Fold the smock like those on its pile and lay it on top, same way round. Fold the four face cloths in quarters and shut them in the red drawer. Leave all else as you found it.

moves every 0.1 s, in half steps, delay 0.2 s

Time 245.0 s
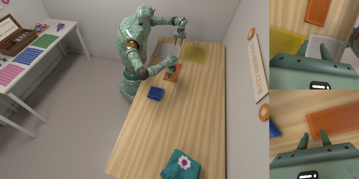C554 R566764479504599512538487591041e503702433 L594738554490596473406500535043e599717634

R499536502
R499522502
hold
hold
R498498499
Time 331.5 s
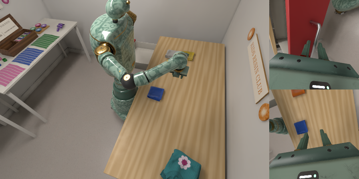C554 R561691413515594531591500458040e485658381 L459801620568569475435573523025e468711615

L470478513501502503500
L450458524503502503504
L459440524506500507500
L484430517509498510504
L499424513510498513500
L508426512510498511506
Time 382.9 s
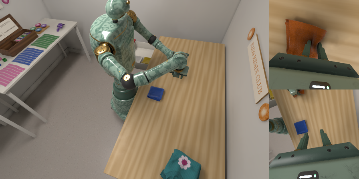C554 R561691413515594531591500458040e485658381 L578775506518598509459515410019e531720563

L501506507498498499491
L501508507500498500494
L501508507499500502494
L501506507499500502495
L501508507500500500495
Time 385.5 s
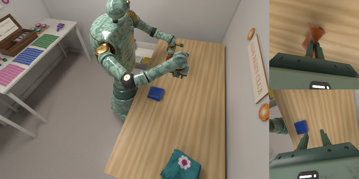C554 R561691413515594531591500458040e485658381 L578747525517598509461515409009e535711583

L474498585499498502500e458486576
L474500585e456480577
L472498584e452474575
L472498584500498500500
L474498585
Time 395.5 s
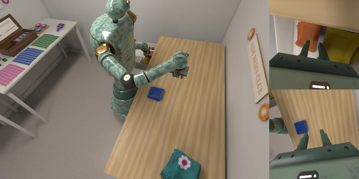C554 R561691413515594531591500458040e485658380 L525796599528586542470549419030e442726569

hold
hold
hold
L501500498
hold
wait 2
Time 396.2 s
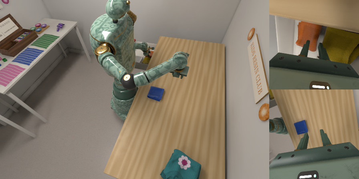C554 R561691413515594531591500458040e485658381 L525795599528586542470549419030e441725569

L499466506489506504509
L501430512479510508515
L503412514475514511500
L505414509477516514500
L517430492484524512500
L531448474491530511500
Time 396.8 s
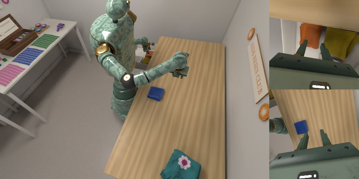C554 R561691413515594531591500458040e485658381 L525784601526592530463538415045e440723576

L538458464494532513500
L538458462494532513500
L539458465495532511500
L539458465495532511500
L538460464495532511500
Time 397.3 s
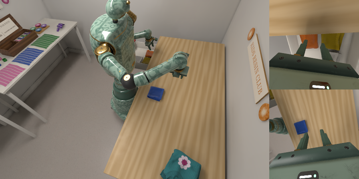C554 R561691413515594531591500458040e485658380 L533769594521597514439524425045e450725587

L536462463495532511500
L530472452496534509500
L523484438499536506500e552504510
L519490432500538504500e548506501
L519490432498538504500e551506503
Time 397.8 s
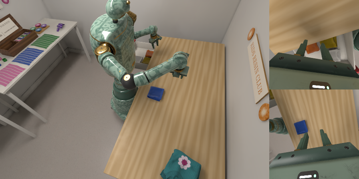C554 R561691413515594531591500458040e485658381 L543759584515599505417515446045e468727596

L519492432498538505500e556504503
L521492433498538504500e563494515
L521492433498538504500e570484524
L519492432498538504500e577478525
L519490432498538505500e577480514
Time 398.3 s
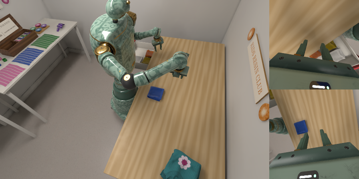C554 R561691413515594531591500458040e485658381 L549757565512599500403511479045e483727597

L518490434498538505500e573488497
L519490432498538504500e574486491
L519492432498538504500e573486484
L518492434498538504500e564494469
L517492431498538504500e560496463
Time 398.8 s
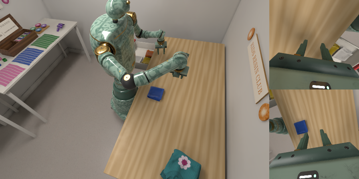C554 R561691413515594531591500458040e485658381 L554755547507600496401507514045e503723599

L505492428497538503500e552494466
L494494430496538500500
L486498428496538498500
L484498427496538498500e532500457
L485498426498538499500
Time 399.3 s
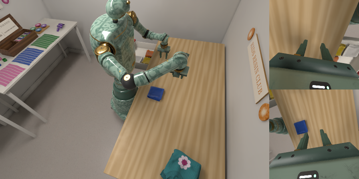C554 R561691413515594531591500458040e485658381 L557753529502600493412505548045e518721590

L486498428498538499500
L484496427496538500500
L484496427496538500500
L484498427498538499500e525496448
L486498428498538499500e522496444
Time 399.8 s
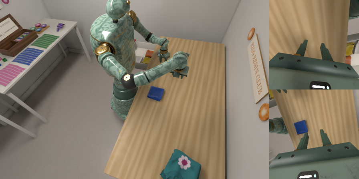C554 R561691413515594531591500458040e485658381 L552752507500600490437507578045e526722574

L486496428496538498500
L484496427496538498500
L484498427498538499500
L486498428498536499500e496502430
L481500428496536498500
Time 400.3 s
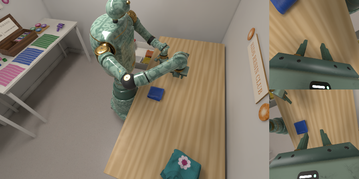C554 R561691413515594531591500458040e485658381 L548752488497599489469509594045e530722557

L475504428495536496500
L473506427495536496500
L473506427495536496500
L473506427495536496500
L472506429495536496500e480492441
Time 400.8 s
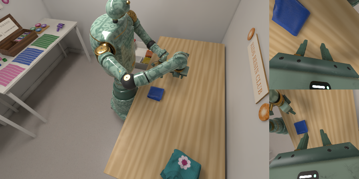C554 R561691413515594531591500458040e485658381 L542753468495599488502512599045e527721540

L472506429495534496500
L472506433495532496500
L484502458495520496500
L496500485
L500500500
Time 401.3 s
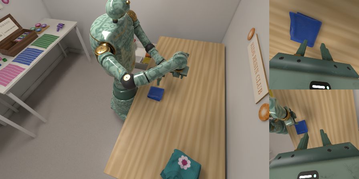C554 R561691413515594531591500458040e485658381 L536755451494599487531514594045e524718527

L499500502500500500500
hold
hold
L497522503500500500503
L494546504500500500505
